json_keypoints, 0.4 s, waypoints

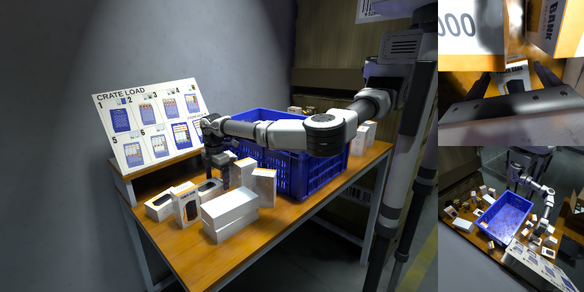R 582 442 868, 0 0 -100, -100 -3 0, 94. Base. Camera -55 861 1327, 76 -53 -39, -60 -80 -9
{"arm": {"points": [581.2, 442.1, 988.4, 638.4, 444.1, 868.6, 524.9, 440.4, 868.2]}, "base": [0.0, 0.0, 0.000]}

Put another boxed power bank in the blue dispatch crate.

{"arm": {"points": [581.1, 441.9, 965.5, 626.4, 443.7, 845.7, 536.9, 440.7, 845.3]}, "base": [-0.1, 0.1, 0.000]}
